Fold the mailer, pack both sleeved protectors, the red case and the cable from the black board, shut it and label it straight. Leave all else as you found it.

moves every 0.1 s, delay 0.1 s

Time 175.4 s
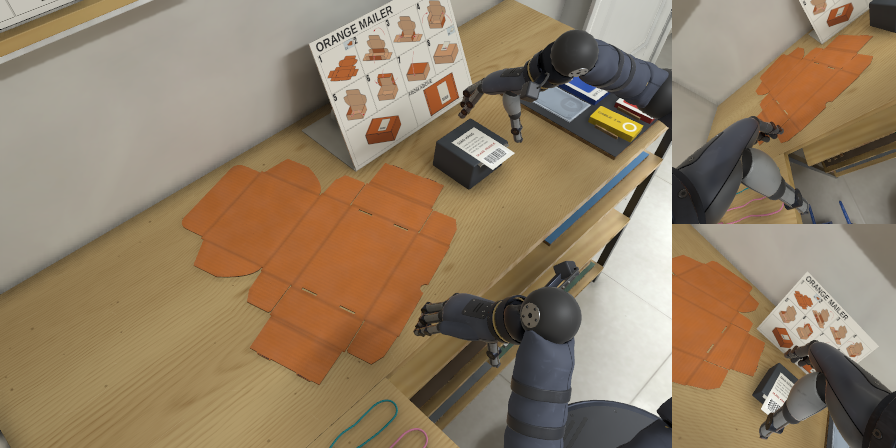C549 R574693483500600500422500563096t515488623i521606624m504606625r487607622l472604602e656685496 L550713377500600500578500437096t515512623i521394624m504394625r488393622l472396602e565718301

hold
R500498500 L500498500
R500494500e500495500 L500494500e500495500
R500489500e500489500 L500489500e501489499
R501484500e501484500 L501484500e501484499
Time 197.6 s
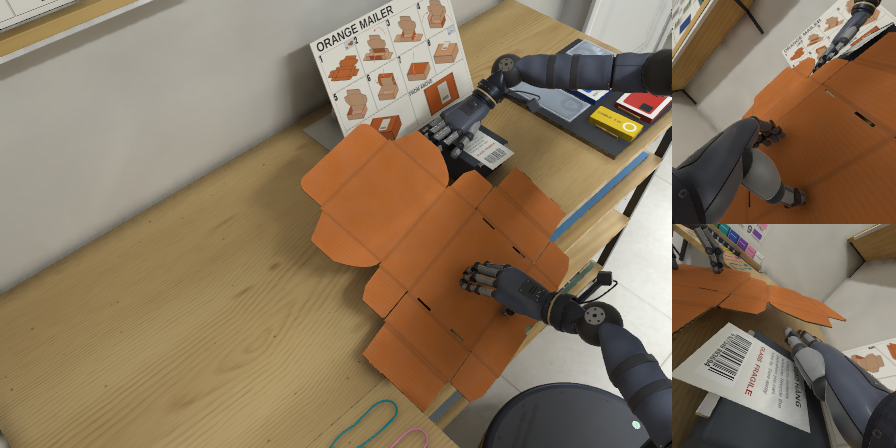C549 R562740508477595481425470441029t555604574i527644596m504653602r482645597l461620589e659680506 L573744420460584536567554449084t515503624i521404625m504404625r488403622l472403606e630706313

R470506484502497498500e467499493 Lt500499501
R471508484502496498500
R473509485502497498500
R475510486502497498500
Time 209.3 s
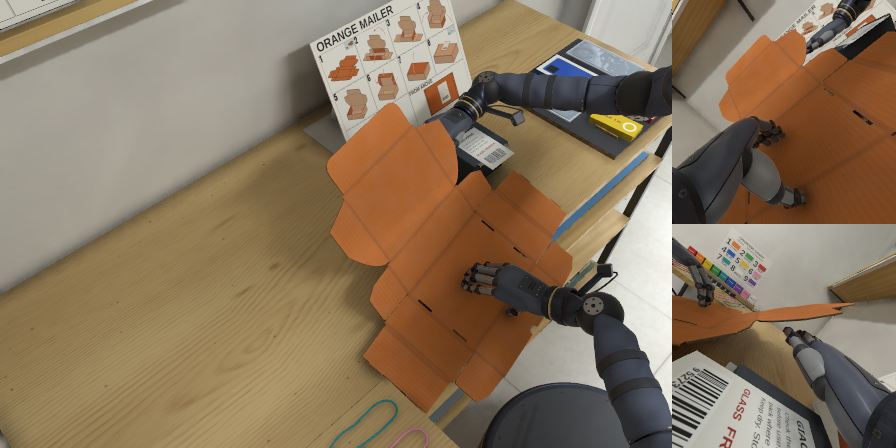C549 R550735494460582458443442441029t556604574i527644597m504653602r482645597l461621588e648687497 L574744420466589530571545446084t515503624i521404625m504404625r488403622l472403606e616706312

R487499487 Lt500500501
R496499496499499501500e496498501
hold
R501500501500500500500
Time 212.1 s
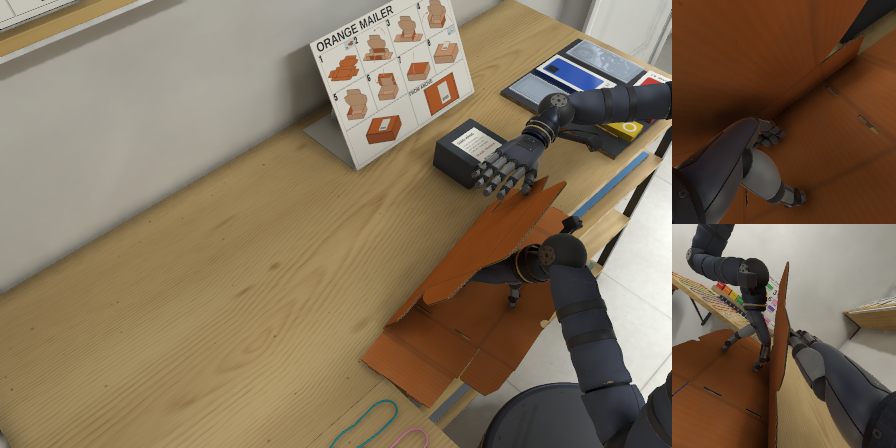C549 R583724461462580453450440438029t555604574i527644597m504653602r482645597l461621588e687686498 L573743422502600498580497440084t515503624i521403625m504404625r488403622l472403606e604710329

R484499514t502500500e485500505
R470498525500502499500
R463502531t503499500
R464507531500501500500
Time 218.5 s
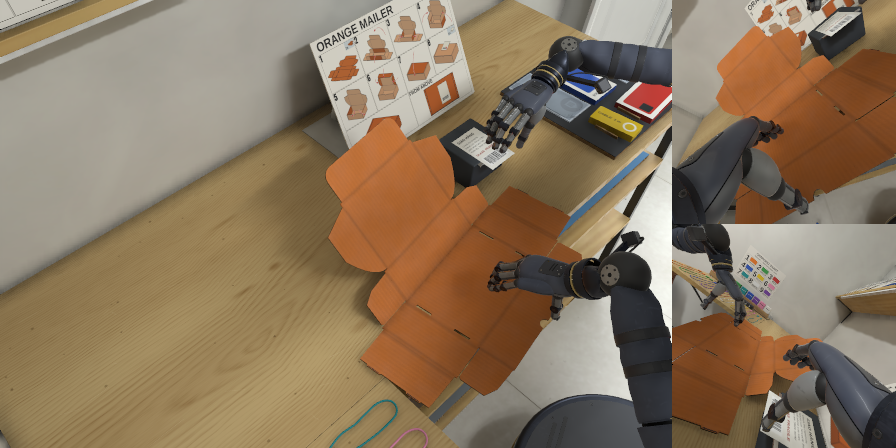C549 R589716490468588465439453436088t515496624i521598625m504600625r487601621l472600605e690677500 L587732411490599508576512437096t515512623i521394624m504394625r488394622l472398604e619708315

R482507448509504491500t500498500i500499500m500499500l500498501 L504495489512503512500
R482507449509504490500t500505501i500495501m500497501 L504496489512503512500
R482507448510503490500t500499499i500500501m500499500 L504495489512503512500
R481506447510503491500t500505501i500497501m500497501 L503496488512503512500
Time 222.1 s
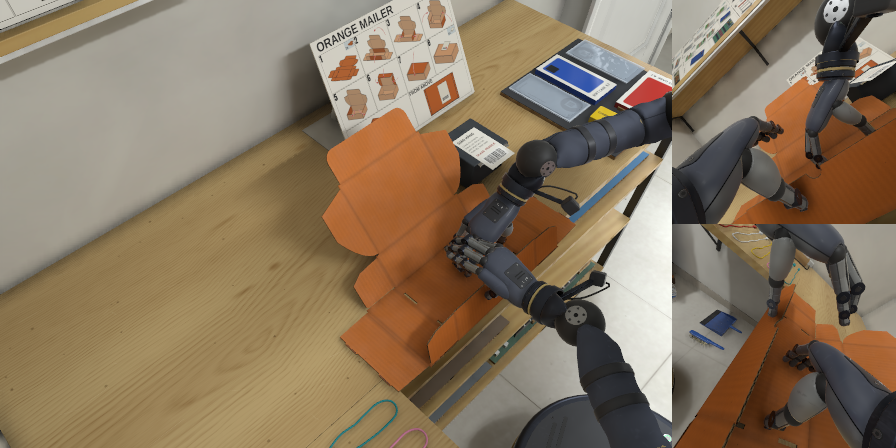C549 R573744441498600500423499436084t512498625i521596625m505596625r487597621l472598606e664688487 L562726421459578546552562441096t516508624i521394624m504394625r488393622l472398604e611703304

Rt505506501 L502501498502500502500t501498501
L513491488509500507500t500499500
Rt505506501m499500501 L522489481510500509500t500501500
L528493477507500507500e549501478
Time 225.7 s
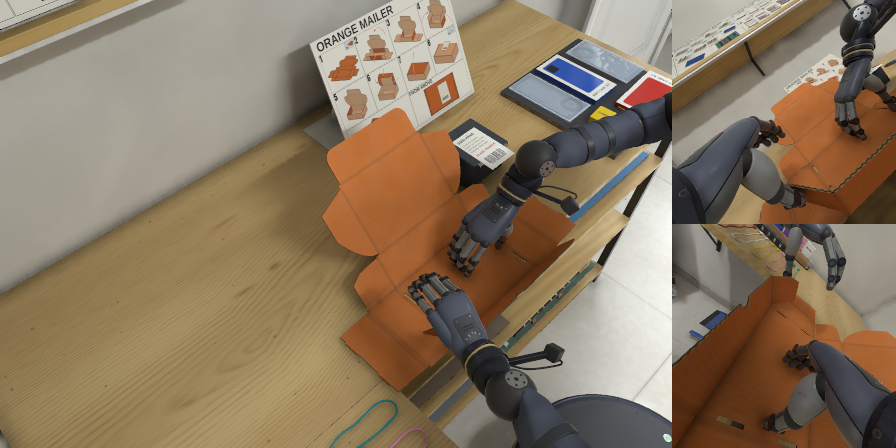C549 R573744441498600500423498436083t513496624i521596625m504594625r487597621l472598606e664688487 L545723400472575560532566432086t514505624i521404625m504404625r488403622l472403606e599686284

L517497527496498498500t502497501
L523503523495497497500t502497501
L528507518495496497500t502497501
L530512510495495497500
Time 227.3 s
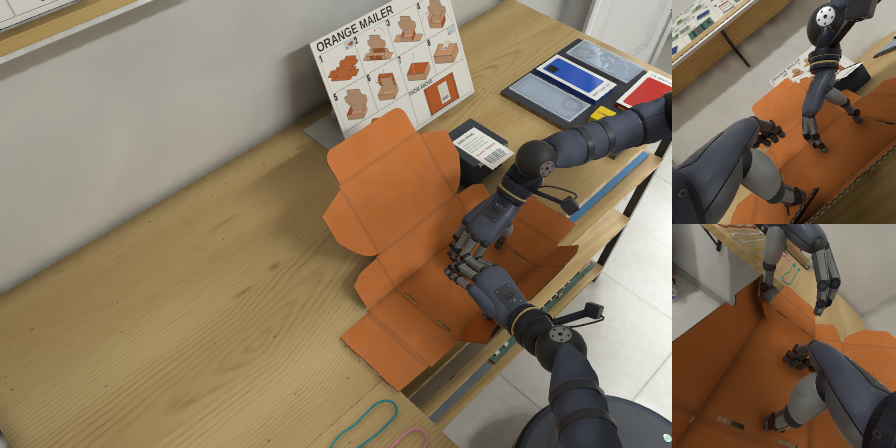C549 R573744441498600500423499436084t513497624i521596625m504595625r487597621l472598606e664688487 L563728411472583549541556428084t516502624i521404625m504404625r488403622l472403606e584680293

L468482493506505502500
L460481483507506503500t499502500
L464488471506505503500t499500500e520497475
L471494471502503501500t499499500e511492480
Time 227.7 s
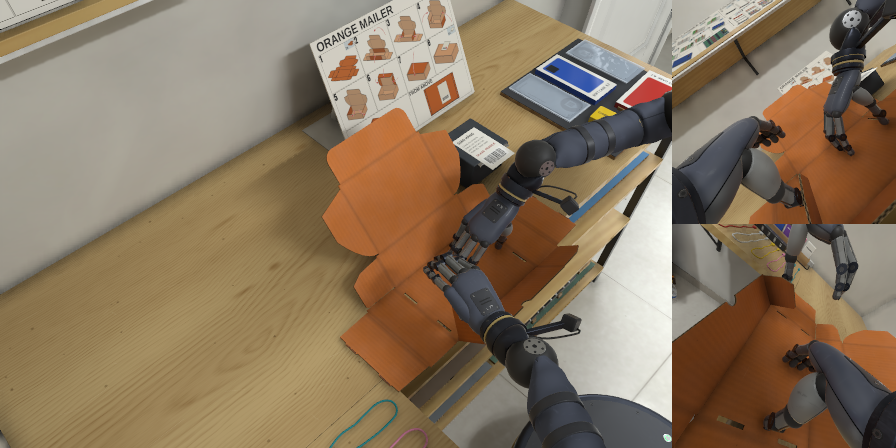C549 R573744441498600500423499436084t513497624i521596625m504595625r487597621l472598606e664688487 L550721406472577557534563431086t515505624i521404625m504404625r488403622l472403606e585677288

L476494483496499497500t500498500e484474492
L476491495493497495500e467462502
L477491499491496494500e465459508
L479492502489496494500e467460513
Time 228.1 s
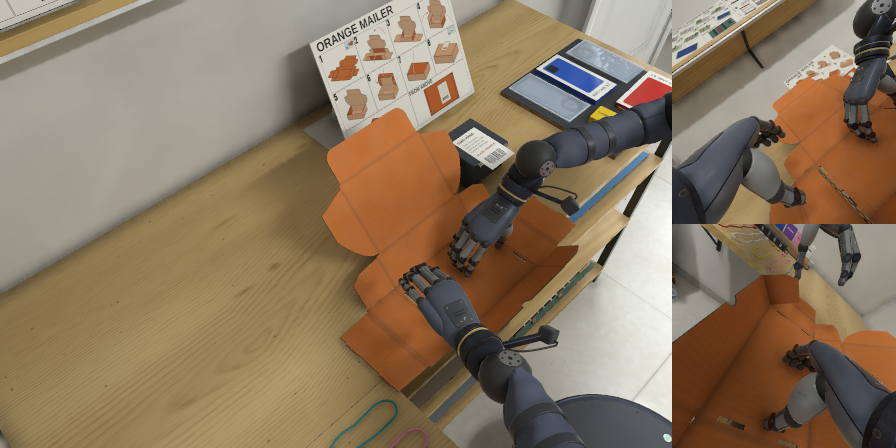C549 R573744441498600500423499436084t513497624i521596625m504595625r487597621l472598606e664688487 L540718399475582552538558428084t515503624i521404625m504404625r488403622l472403606e581667283

L480492505488496493500e469461517
L478493509488496492500e470462524
L476495514486495491500e468458534
L475499518484494490500
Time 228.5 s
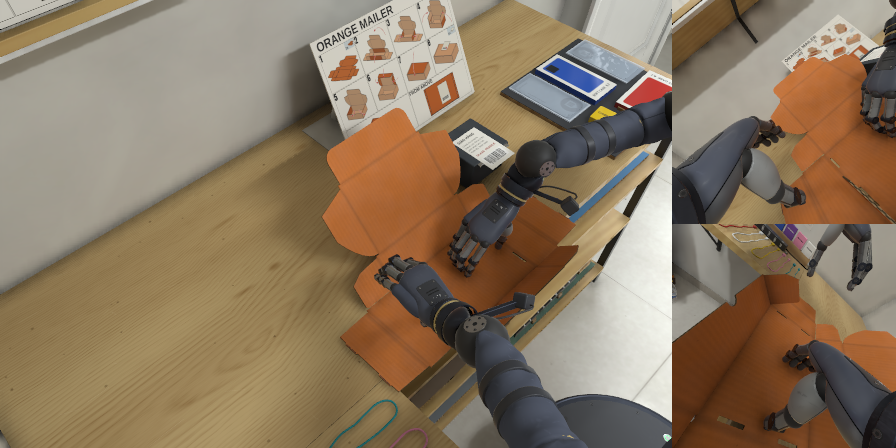C549 R573744441498600500423499436084t513497624i521596625m504595625r487597621l472598606e664688487 L531715400482592536548540422084t515503624i521404625m504404625r488403622l472403606e567651291

L476503522484494490500
L477506524484494490500
L478508523485494491500
L478508522486494492500e492474564
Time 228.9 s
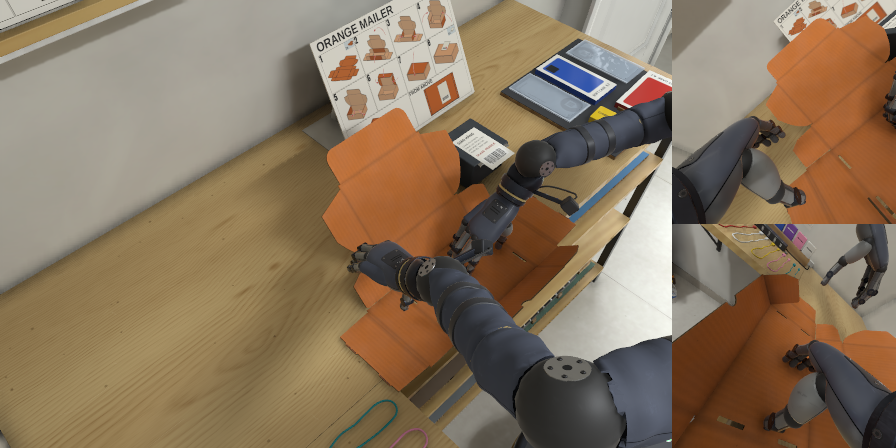C549 R573744441498600500423499436084t513496624i521596625m504595625r487597621l472598606e664688487 L521717408494599512559513420084t515503624i521404625m504404625r488403622l472403606e554632313

L479508522486494492500e498490554
L481507522487495492500e501505546
L489505515492497494500e501511527
Le501505507
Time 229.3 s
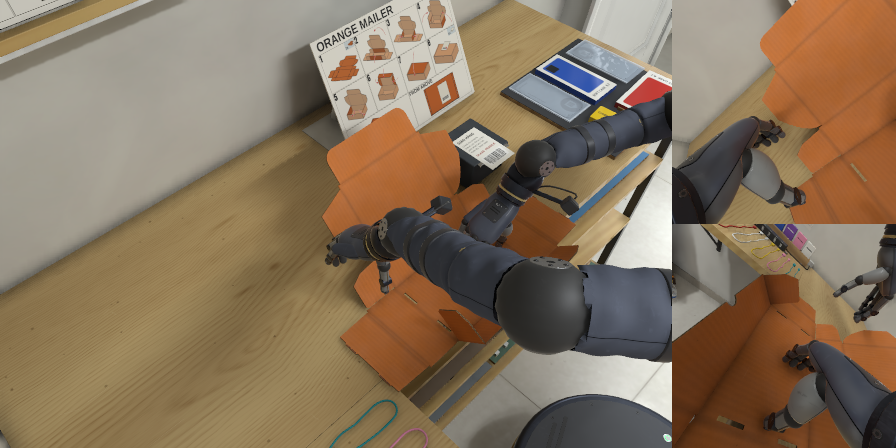C549 R573744441498600500423499436084t513497624i521596625m504595625r487597621l472598606e664688487 L513720416506600493565491424084t515503624i521404625m504404625r488403622l472403606e552627338

hold
hold
hold
hold
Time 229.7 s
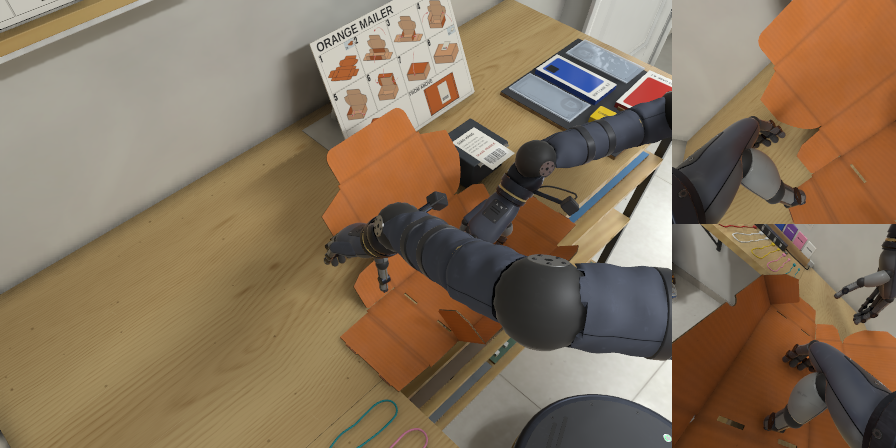C549 R573744441498600500423499436084t513497624i521596625m504595625r487597621l472598606e664688487 L513720416507599492565490425084t515503624i521404625m504404625r488403622l472403606e553628340

L499502502
hold
hold
hold
L501517501e500516501
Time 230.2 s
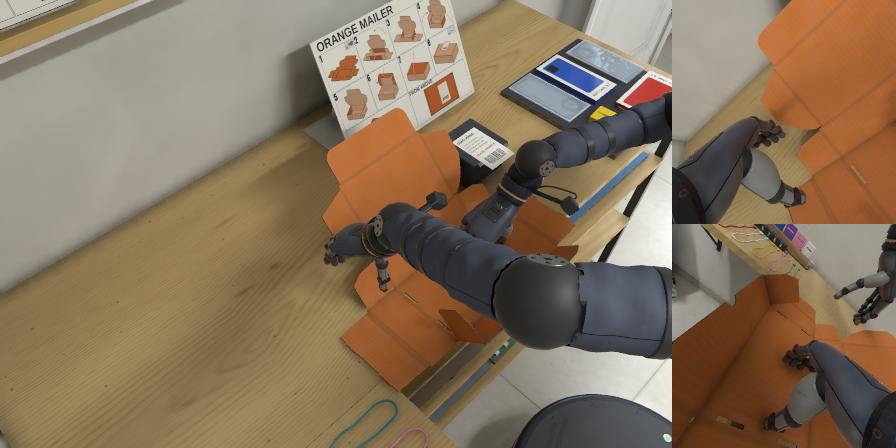C549 R573744441498600500423499436084t513497624i521596625m504595625r487597621l472598606e664688487 L513721417507599492565490425084t515503624i521404625m504404625r488403622l472403606e553628340

L502533501e501530502
L504537498e502533499
L506530495e502525495
L510514487502503502500
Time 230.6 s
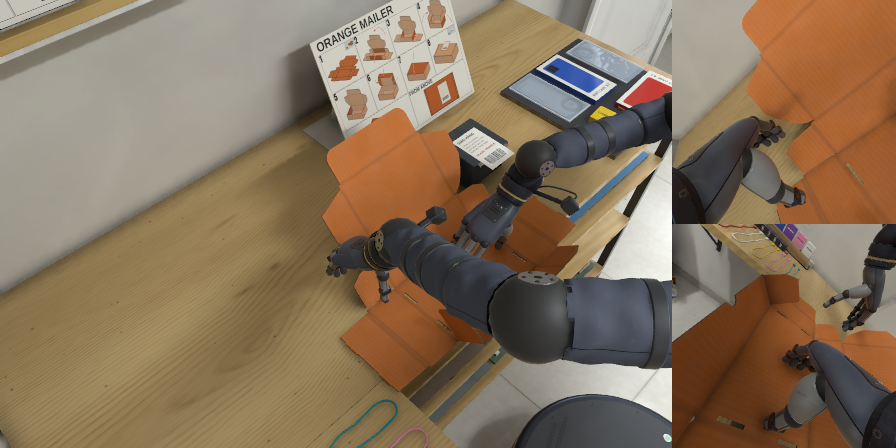C549 R573744441498600500423499436084t513497624i521596625m504595625r487597621l472598606e664688487 L514731417507599492565489425084t515503624i521404625m504404625r488403622l472403606e553638340

L516497482504507503500
L520487482506510504500
L525487487506512504500i500502501
L528489497507513504500i501503501
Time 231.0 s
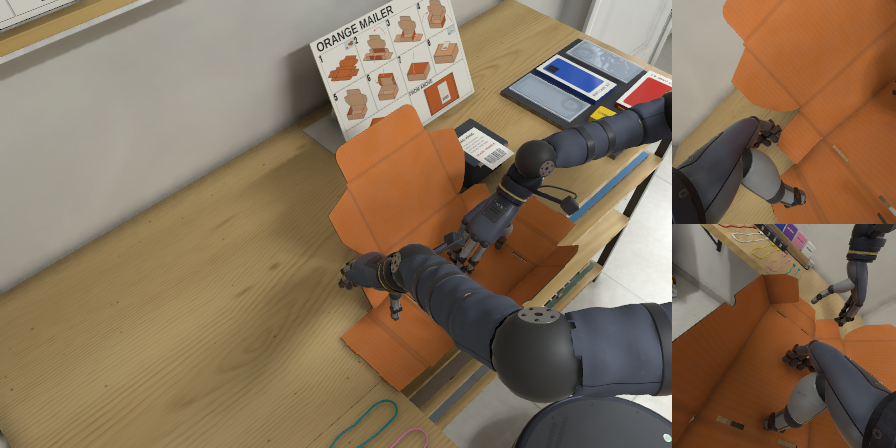C549 R573744441498600500423499436084t513496624i521596625m504595625r487597621l472598606e664688487 L520732410502600497558497419085t515503624i520401625m504404625r488403622l472403606e553638328

L529493506507512503500i501503501
L528498515506508502500
L524503521506504502500
L519509524506501503500
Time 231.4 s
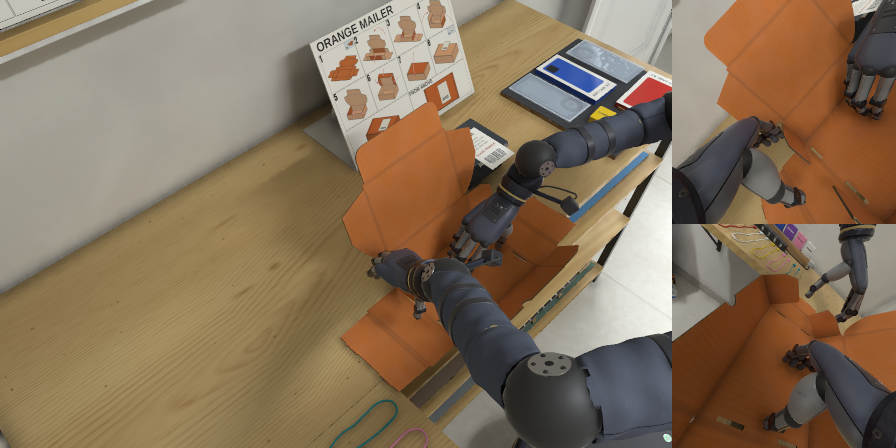C549 R573744441498600500423499436084t513496624i521596625m504595625r487597621l472598606e664688487 L532729412496600507545508411084t515503624i520404626m504404625r488403622l472403606e554642319

L515513525505501503500
L508518526505501502500i501499500
L502520523505500502500
L500514514504500502500
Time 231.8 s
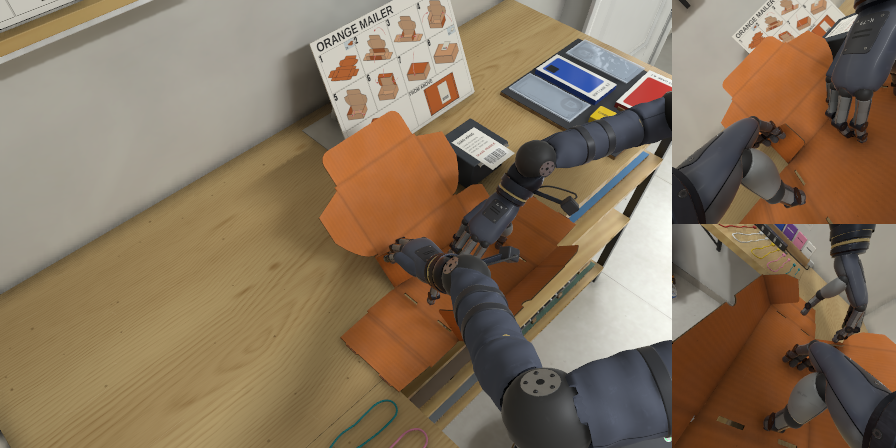C549 R573744441498600500423498436084t513496624i521596625m504595625r487597621l472598606e664688487 L538734423492598516543517411083t515503624i521405626m504404625r488403622l472403606e557655322

Li501499499
hold
Li500498499
hold
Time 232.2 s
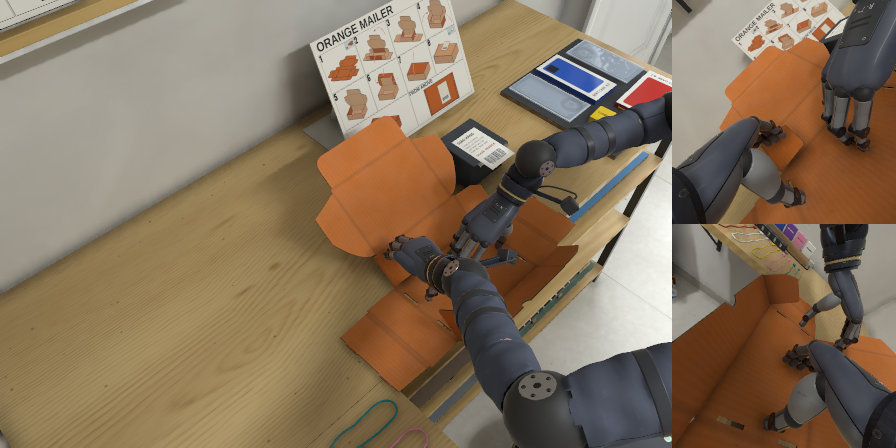C549 R573744441498600500423499436084t513496624i521596625m504595625r487597621l472598606e664688487 L538737426490598519542521412083t515503624i522405625m504404625r488403622l472403606e559660324

hold
Li500499500
Le505510496
Le509519494
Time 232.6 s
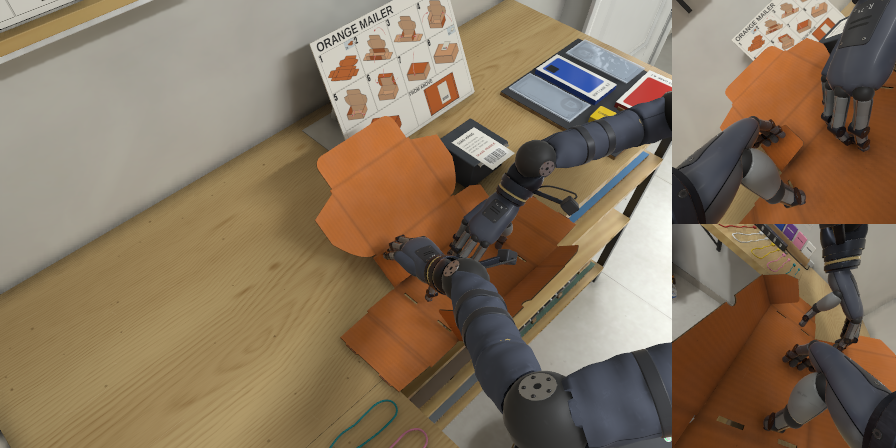C549 R573744441498600500423499436084t513496624i521596625m504595625r487597621l472598606e664688487 L538737426490598519542521412084t515503624i522404625m504404625r488403622l472403606e559660324

Le512523492
L499501501i500500501e513523494
Le514523495
Le515524496
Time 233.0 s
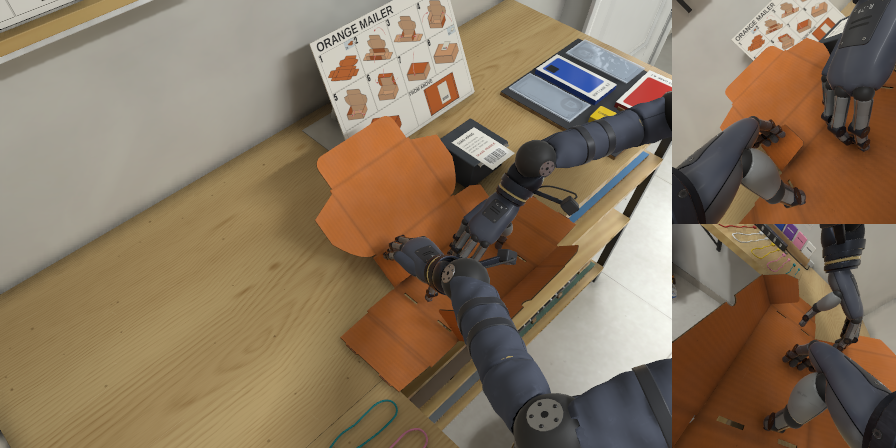C549 R573744441498600500423499436084t513496624i521596625m504595625r487597621l472598606e664688487 L538737426491598519542521412084t515503624i522403625m504404625r488403622l472403606e564669320

Li499500500e517525497
Le518524499
Le519524501
Li500500499e520525503
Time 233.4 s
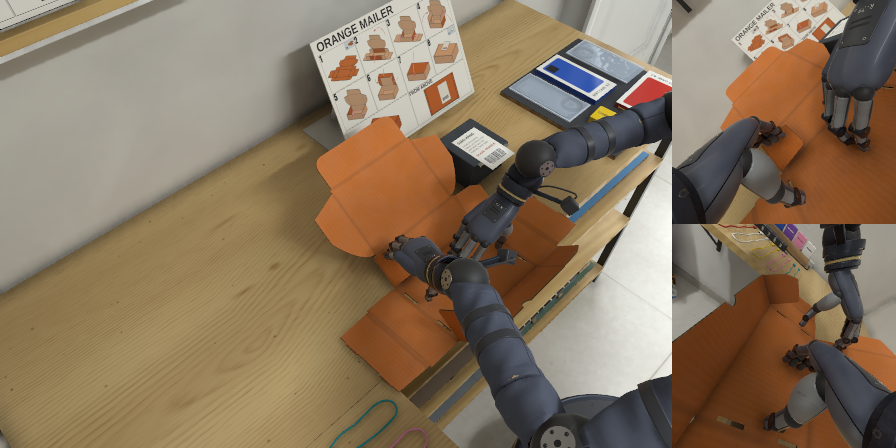C549 R573744441498600500423499436084t513496624i521596625m504595625r487597621l472598606e664688487 L538737426491598519542521412084t515503624i521403626m504404625r488403622l472403606e571679319

Le522524504
Li500501500e523524507
Le524523509
L499502502e519517508
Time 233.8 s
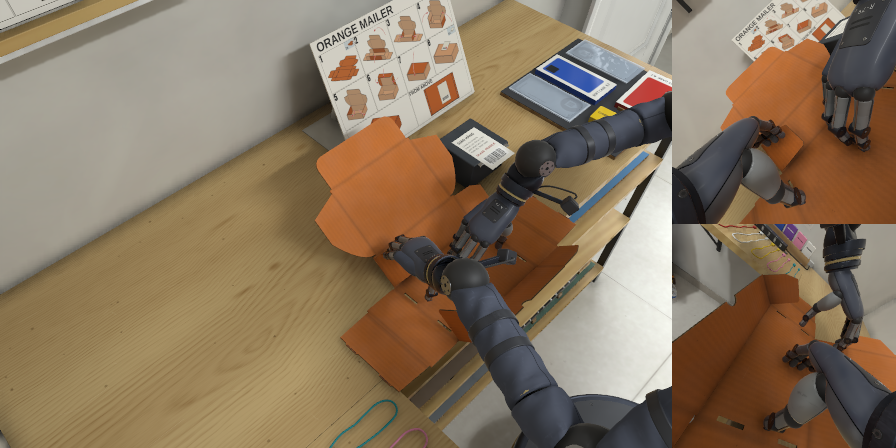C549 R573744441498600500423499436084t513496624i521596625m504595625r487597621l472598606e664688487 L538737426491598519542521412084t515503624i521404625m504404625r488403622l472403606e580690321

L498503502
L498503502
hold
L496493492497499499500i501499500
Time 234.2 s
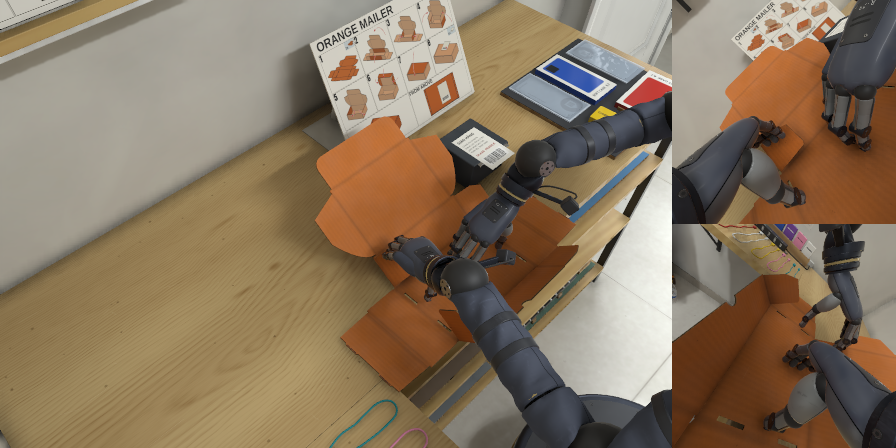C549 R573744441498600500423499436084t513496624i521596625m504595625r487597621l472598606e664688487 L538737426491598519542521412084t515503624i521404626m504404625r488403622l472403606e585694323

L491479477493499497500
L481474467492499496500
L471481465492498495500
L467483468493497496500
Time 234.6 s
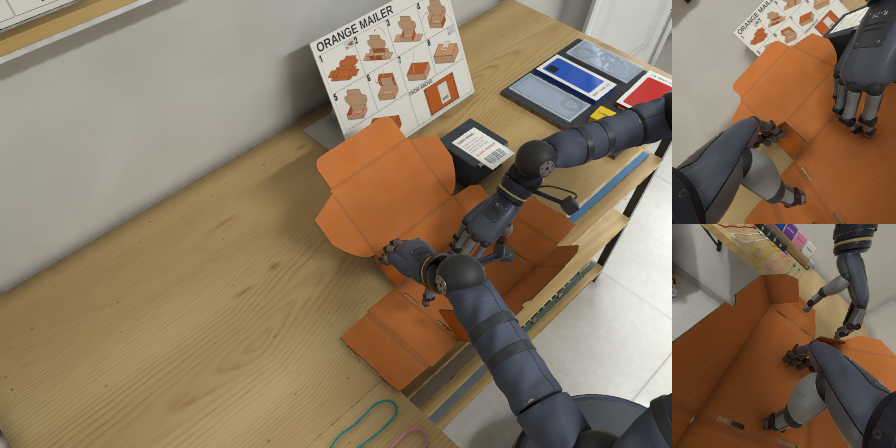C549 R573744441498600500423499436084t513497624i521596625m504596625r487597621l472598606e664688487 L534731417494599511544513411084t515503624i522404626m504404625r488403622l472403606e581689318

L470478471495497497500i499500500
L480473472498496500500
L491472473502495503500
L500482476508495503500
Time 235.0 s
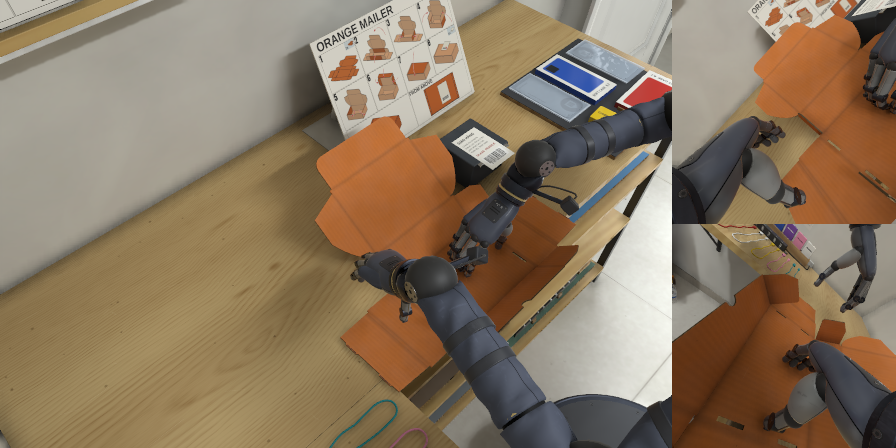C549 R573744441498600500423499436084t513496624i521596625m504595625r487597621l472598606e664688487 L523721403497600504549506413084t515503624i521403626m504404625r488403622l472403606e575682311

L505498481513494500500
L508509486516494498500
L508512487517495498500
L509514487517495500500
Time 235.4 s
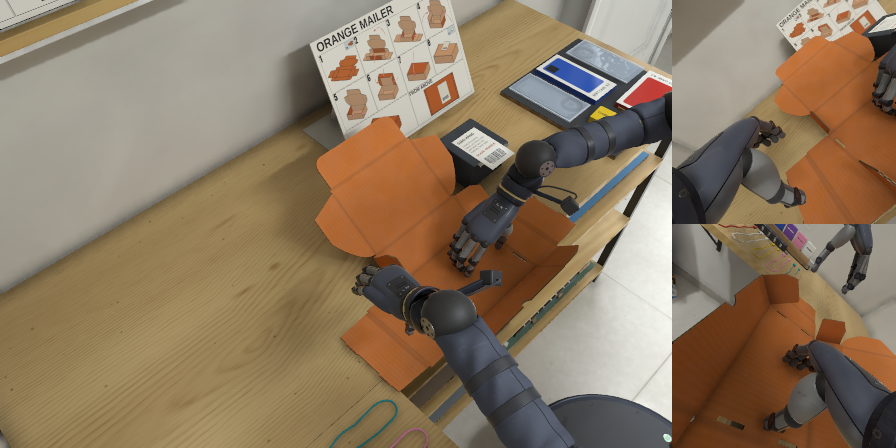C549 R573744441498600500423499436084t513496624i521596625m504595625r487597621l472598606e664688487 L524717395494597521556521420084t515503624i521403626m504404625r488403622l472403606e582683298

L510515487517495501500
L511515486517495503500
L511515486516494505500
L512516487515493508500
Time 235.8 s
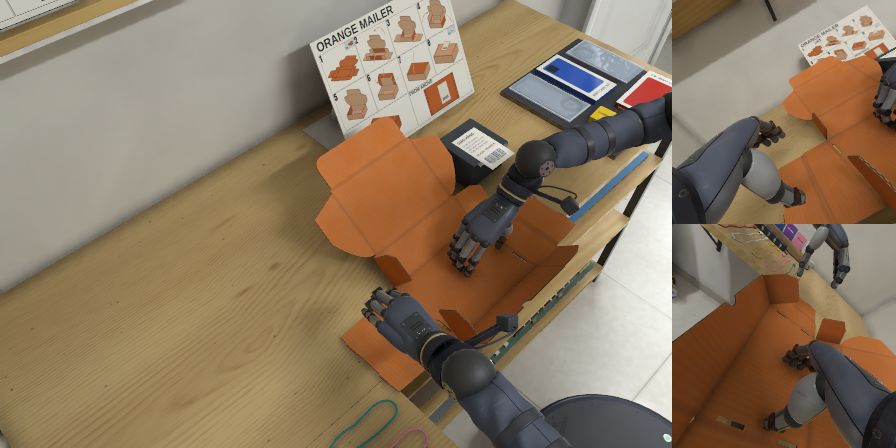C549 R573744441498600500423499436084t513496624i521596625m504595625r487597621l472598606e664688487 L529723390489589545561542432084t515503624i521403626m504404625r488403622l472403606e594685287

L513516488513492510500
L513516489510491511500
L512515489508490511500
L511514490507488512500
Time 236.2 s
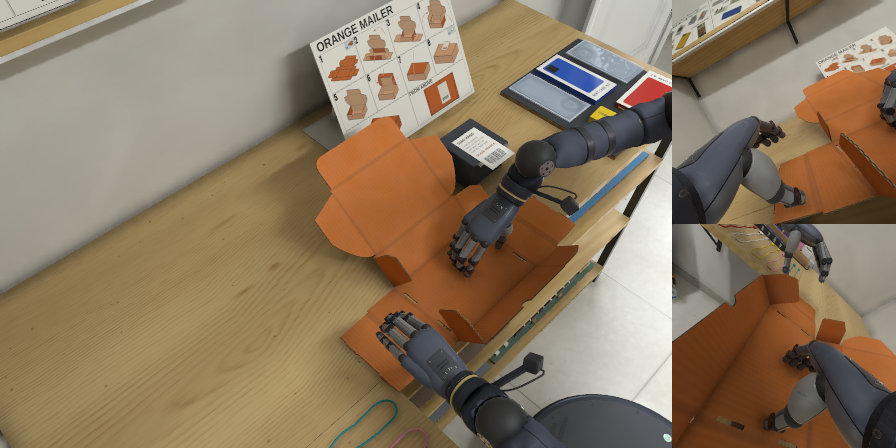C549 R573744441498600500423499436084t513496624i521596625m504595625r487597621l472598606e664688487 L534729384471575559560562450084t515503624i521403626m504404625r488403622l472403606e609690283

L511514491505487512500
L512515491503487512500
L513516491503486511500
L517518491502485510500
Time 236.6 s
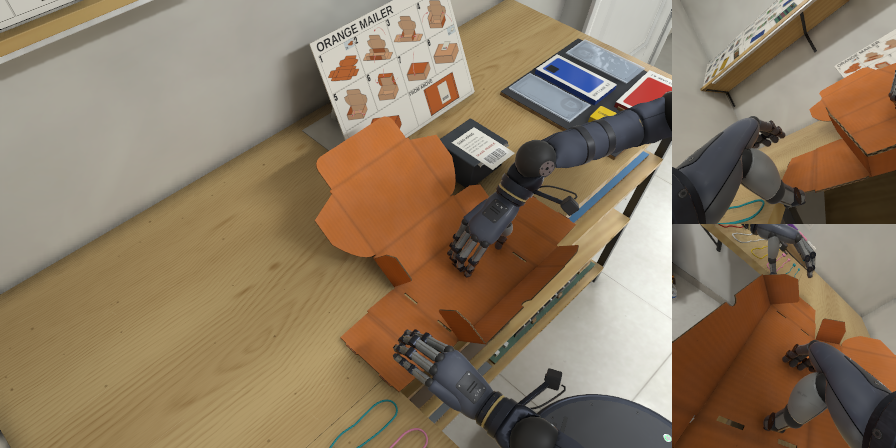C549 R573744441498600500423498436084t513496624i521596625m504596625r487597621l472598606e664688487 L538734379448563557555576466084t515503624i521403626m504404625r488403622l472403606e628699288

L520520490501485510500
L525525489498485509500
L531531487494485506500
L526524491494489503500
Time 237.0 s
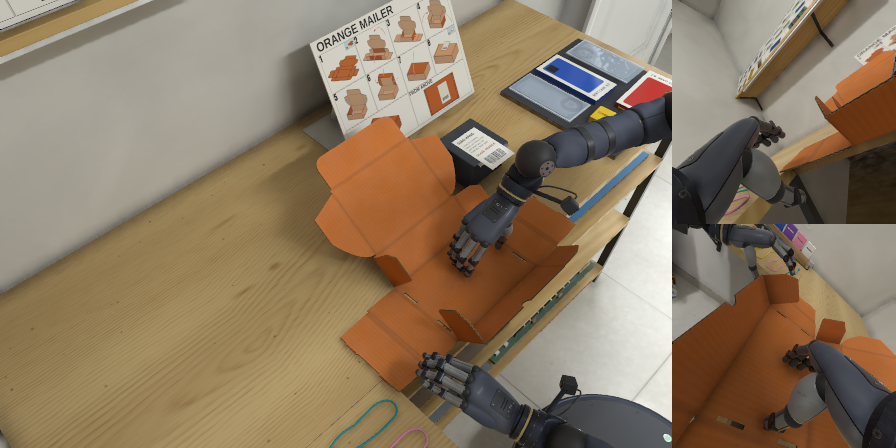C549 R573744441498600500423499436084t513496624i521596625m504596625r487597621l472598606e664688487 L547743374427553544549585479084t515503624i521403626m504404625r488403622l472403606e645704298

L512511497
hold
L498501501500500500500
hold
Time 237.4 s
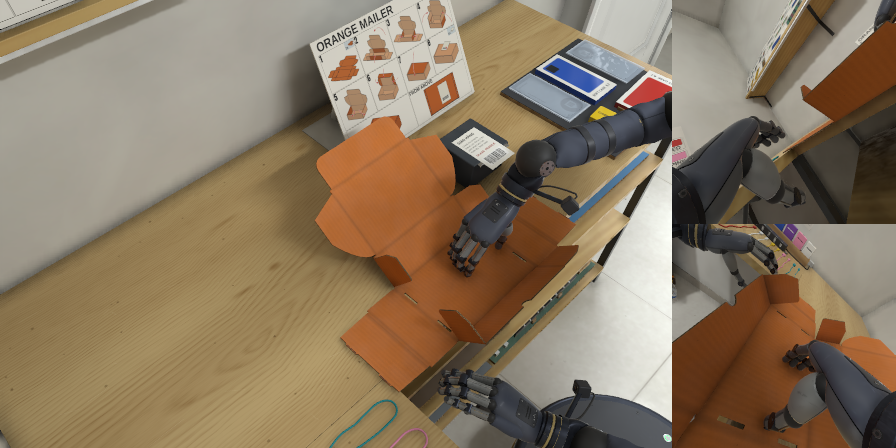C549 R573744441498600500423499436084t513497624i521596625m504596625r487597621l472598606e664688487 L554749371422553533549585479084t515503624i521403626m504404625r488403622l472403606e653704303

hold
L498514503
L495536507
L491543514
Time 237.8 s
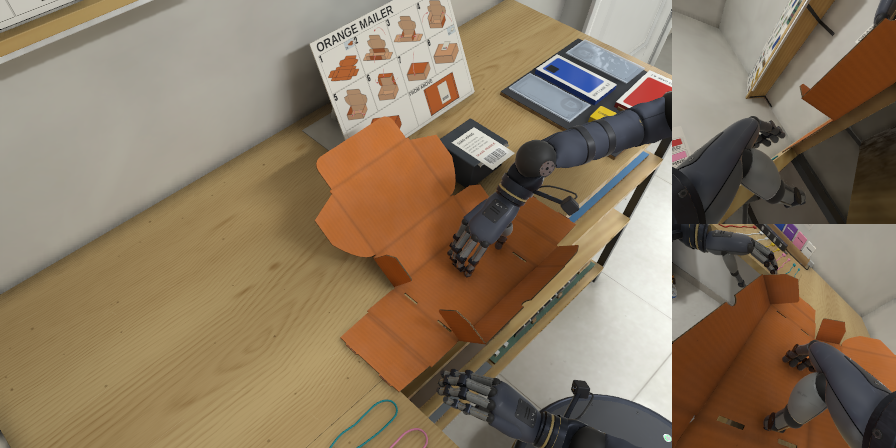C549 R573744441498600500423499436084t513497624i521596625m504596625r487597621l472598606e664688487 L553751371422553533548585479084t515503624i521403626m504404625r488403622l472403606e651705304

L486535521
L485518523
L485501522499500498500
L488486514499500497500
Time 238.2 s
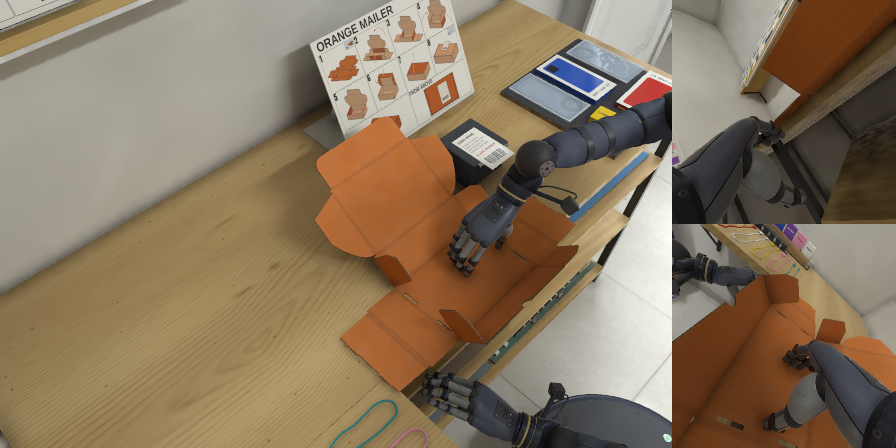C549 R573744441498600500423499436084t513496624i521596625m504595625r487597621l472598606e664688487 L548765379422552534548585480084t515503624i521403626m504404625r488403622l472403606e640710316

L492474504498500496500
L493469494498505496500
L490468489498512497500e491489457
L489470489498517497500
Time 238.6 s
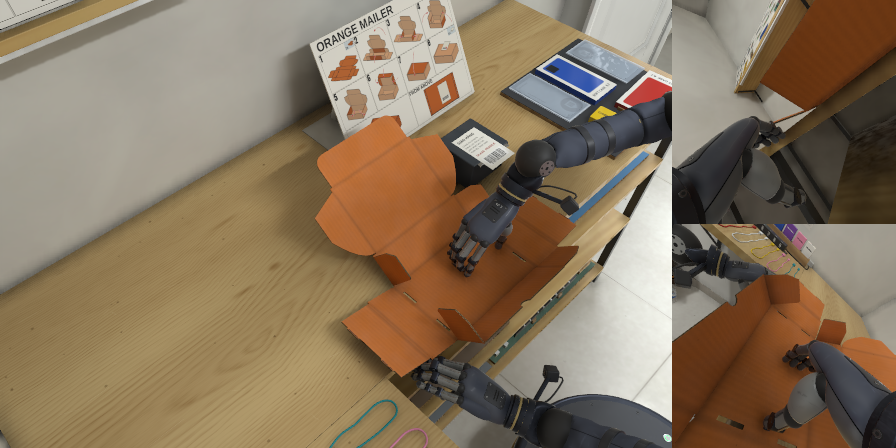C549 R573744441498600500423498436084t513497624i521596625m504596625r487597621l472598606e664688487 L545756381425557534552582476083t515503624i521405626m504404625r488403622l472403606e643709312

L491473491498519497500i501498499
L492473493498519497500
L493473496498519497500i501497499
L494474498498519497500i501496499
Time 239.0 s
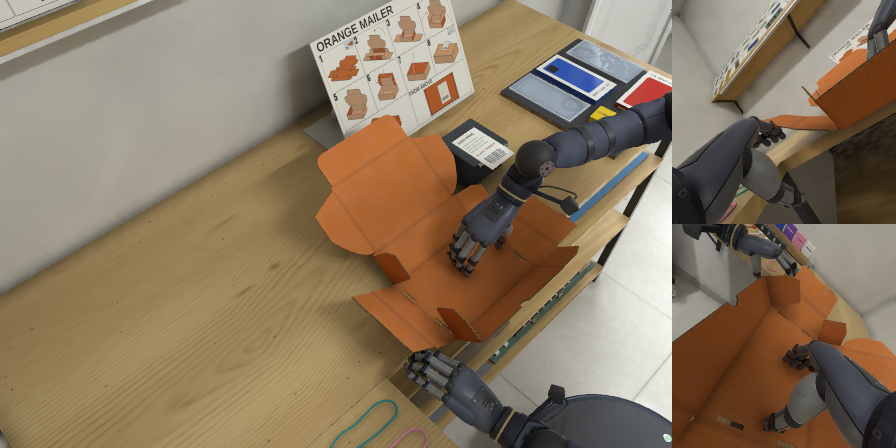C549 R573744441498600500423498436085t513496624i521596625m504595625r487597621l472598606e664688487 L541744377440561551547579460083t515503624i521406626m504404625r488403622l472403606e630700290

L496476499497518497500
L498479502497518498500
L500483504497519498500
L500485506497519498500
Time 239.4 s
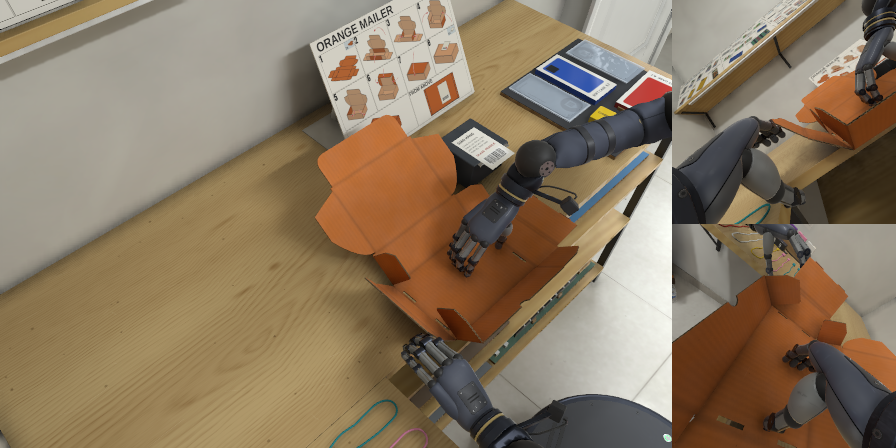C549 R573744441498600500423498436085t513496624i521596625m504595625r487597621l472598606e664688487 L540733377458566562537575445084t515503624i521403625m504404625r488403622l472403606e609684276

L501487507496519498500
L502488509496519498500i500499500
L502489509496519499500
L502491510496519499500
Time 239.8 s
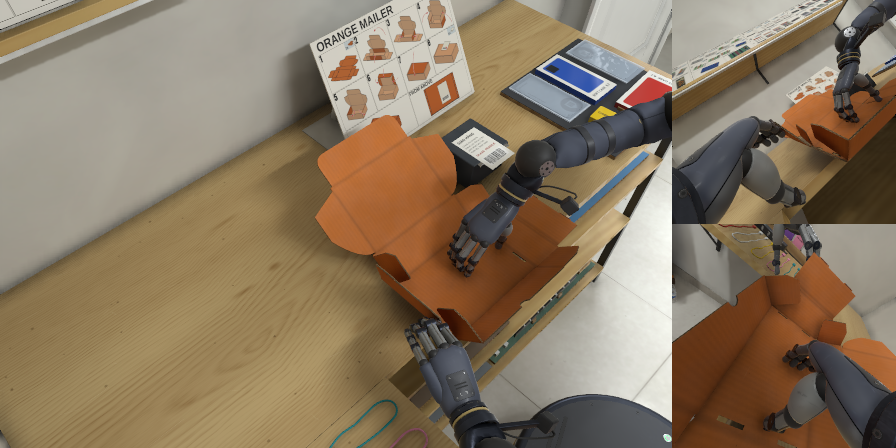C549 R573744441498600500423498436085t513496624i521596625m504595625r487597621l472598606e664688487 L542727380478570568521571433084t515503624i521403625m504404625r488403622l472403606e591669275

L503492511496519499500
L503493512496519499500
L503494513496519499500
L503495514496519500500i500500501
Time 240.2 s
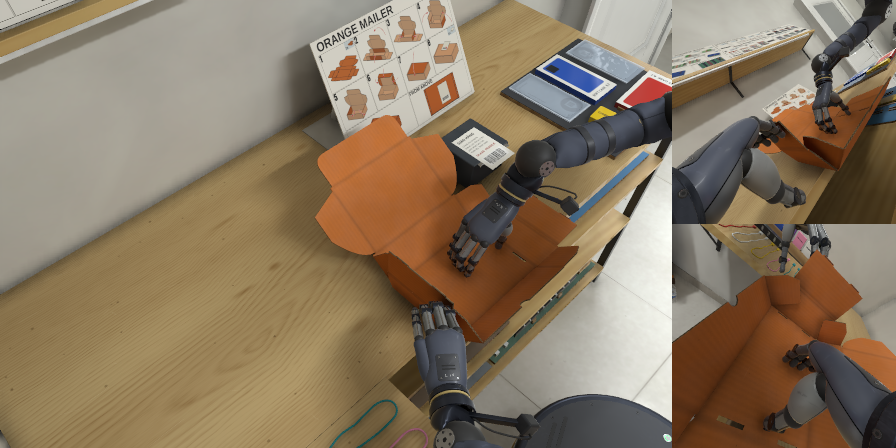C549 R573744441498600500423498436085t513496624i521596625m504595625r487597621l472598606e664688487 L544724384498574567501567426084t515503624i521403625m504404625r488403622l472403606e579662280

L504496514496518500500
L507498516496516500500
L512500520497512501500
L507501510500502500500
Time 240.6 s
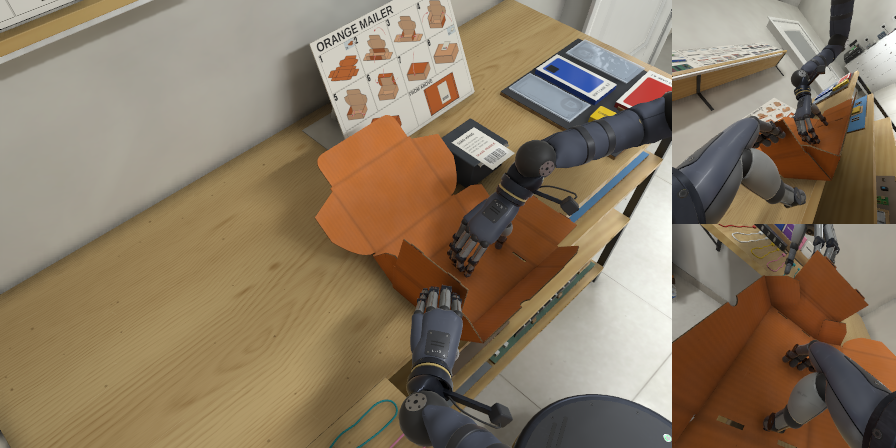C549 R573744441498600500423498436085t513496624i521596625m504595625r487597621l472598606e664688487 L547722390515578561481563424084t515503624i520403626m504404625r488403622l472403606e571660290

L496501493502491499500i501500499
L489503481503484499500
L489504480504482500500
L491506484504481500500
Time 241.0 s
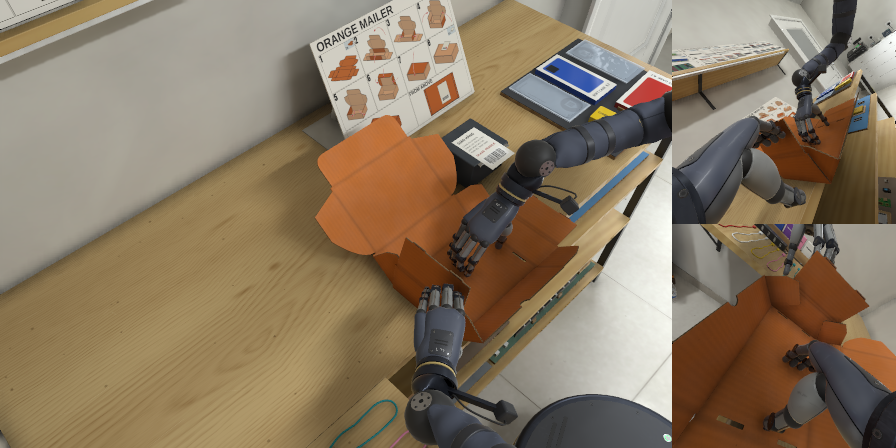C549 R573744441498600500423499436085t513496624i521596625m504596625r487597621l472598606e664688487 L546723388510577563488564424084t515503624i521404625m504404625r488403622l472403606e574660286

L493507488504481500500
L494508490504482501500
L494508489504482501500
L495509489503482501500
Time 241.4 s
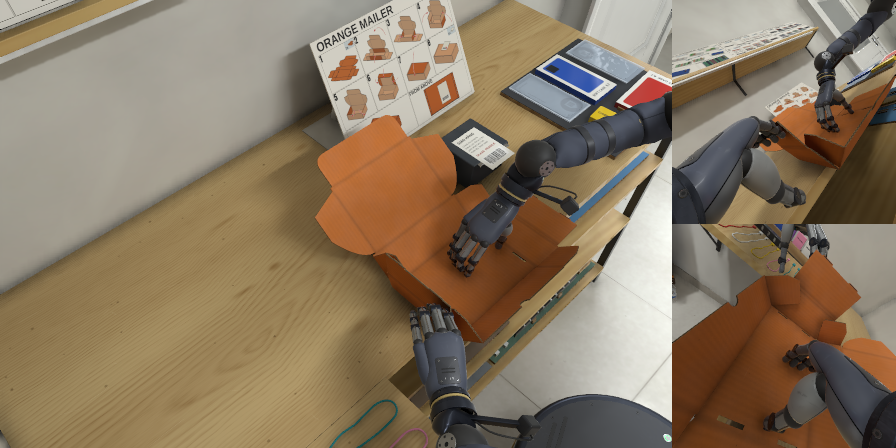C549 R573744441498600500423498436085t513496624i521596625m504596625r487597621l472598606e664688487 L543725382491573568509569428084t515503624i521404625m504404625r488403622l472403606e583664278

L496509488503482501500
L501510486504482501500
L507512481504481501500
L510513478503481502500e544520489
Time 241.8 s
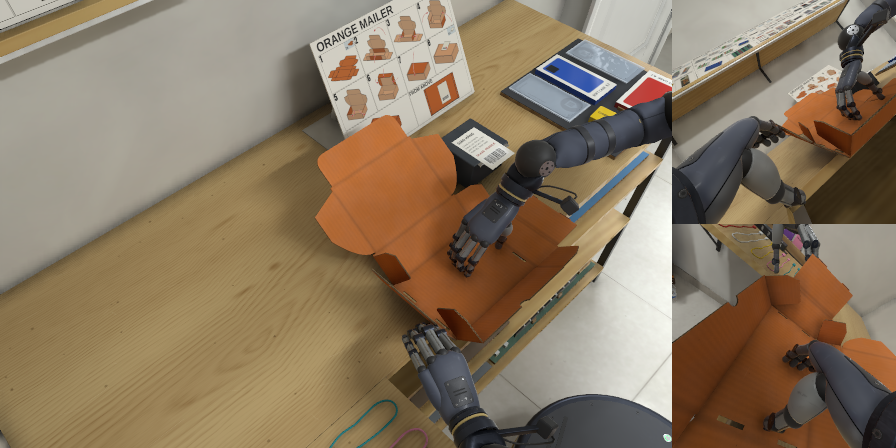C549 R573744441498600500423498436085t513496624i521596625m504596625r487597621l472598606e664688487 L541729376472569567526573437084t515503624i521404625m504404625r488403622l472403606e595671273

L511513477503482502500
L508510483502486502500
L503505493
hold
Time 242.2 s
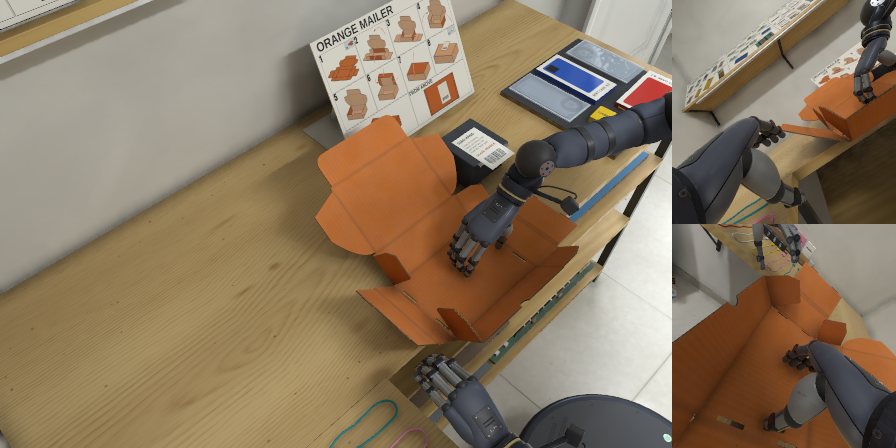C549 R573744441498600500423498436085t513496624i521596625m504596625r487597621l472598606e664689487 L545734366454565561540576448084t515503624i521404625m504404625r488403622l472403606e613679270

hold
L499497500
R504506501 L500478495
R503503501 L500459493499500501500
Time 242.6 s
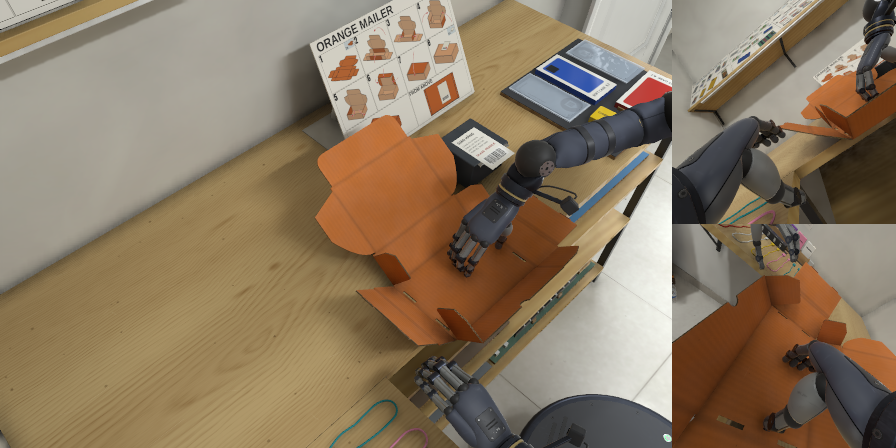C549 R573744441498600500423498436085t513496624i521596625m504596625r487597621l472598606e664688487 L545733366453565560540576449084t515503624i521404625m504404625r488403622l472403606e614679270

R500502498 L500454500494501503500
R497502493 L500459509488502506500
R492502488 L500474516485505508500
R489502485 L499489521485507508500
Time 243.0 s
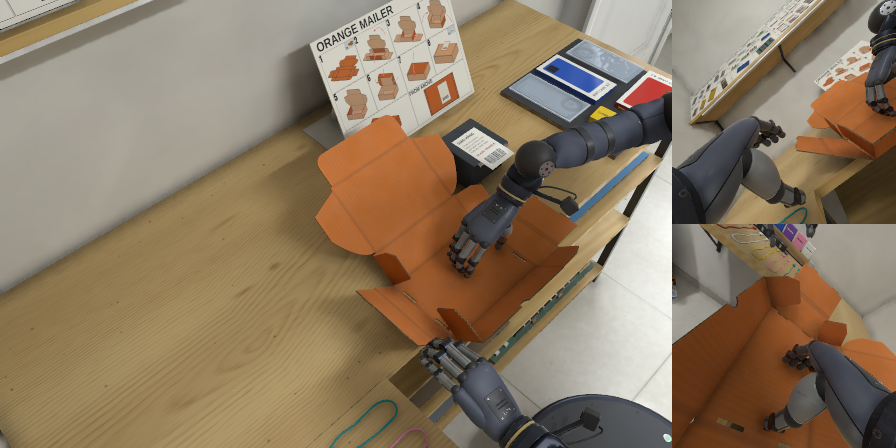C549 R573744440498600499423498436085t513495624i521596625m504596625r487597621l472598606e664689486 L545715366451568554536573441084t515503624i521404625m504404625r488403622l472403606e619673264

R488502485499499500500 L497497523486508508500
R489502487 L497500524486509507500
R492502491 L498500524486511507500
R496498495 L499499524487512506500
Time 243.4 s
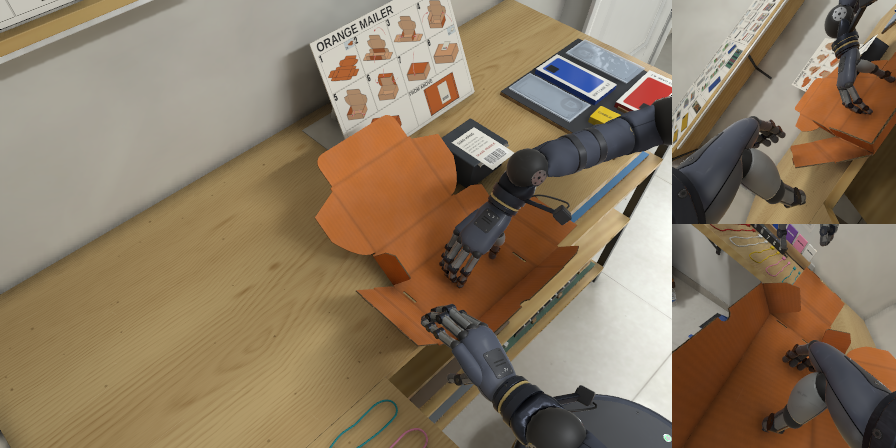C549 R568744434499600499424498435086t514495624i521596625m504596625r487597621l472598606e658690482 L544713375449574544520560423084t515503624i521404625m504404625r488403622l472403606e616680270

R501480498499501501500 L498499524488512505500
R507460499499502503500t501501500i500501500 L498500523488513504500e462489512
R522457501498506507500 L498500522489514502500e460486513
R536465501495510510500 L499499521489515501500e461486516
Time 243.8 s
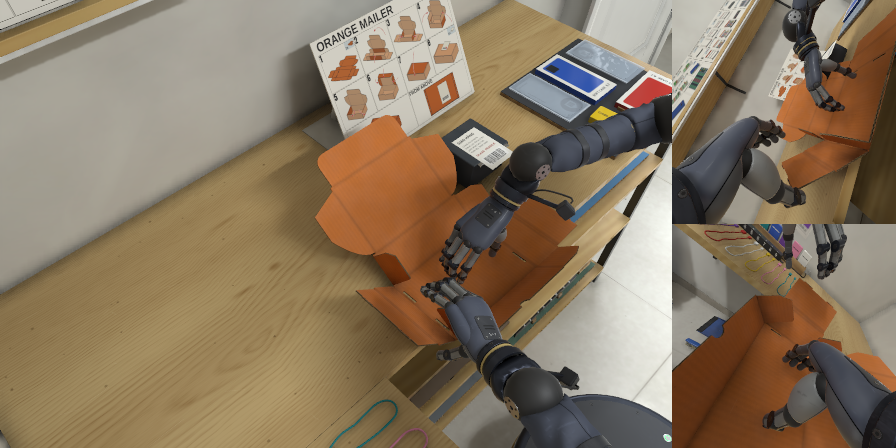C549 R568735433496600498423496436083t515498625i521596625m504596625r487597621l472598606e659689484 L543713385450578539500544410084t515503624i521404625m504404625r488403622l472403606e601678275

R544473501494511512500 L499498522489515500500e465489520
R545475501494512513500 L498498522489515498500e469494524
R545477500494512513500 L498499521489514497500
R543480499494512513500 L498500520489514496500
